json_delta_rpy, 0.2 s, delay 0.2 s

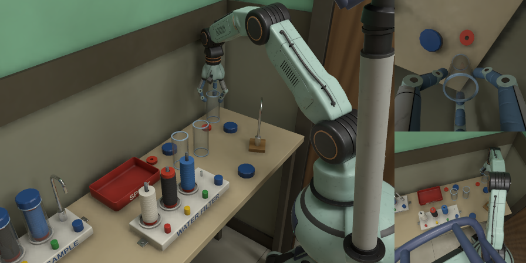R 434 -414 929, -1 0 -100, 93 -37 0, 55, tips 0 -35 147, 31 18 147, -31 18 147. Base. Camera 66 868 1619, 27 -80 -54, -95 -31 -2

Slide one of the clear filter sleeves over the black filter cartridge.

{"arm": {"position": {"x": -0.9, "y": 12.6, "z": 32.4}, "grip": 0.26, "thumb": {"thumb_x": 0.0, "thumb_y": 11.0, "thumb_z": -4.0}, "index": {"index_x": -12.5, "index_y": -7.0, "index_z": -6.9}, "middle": {"middle_x": 12.8, "middle_y": -7.1, "middle_z": -6.9}}}
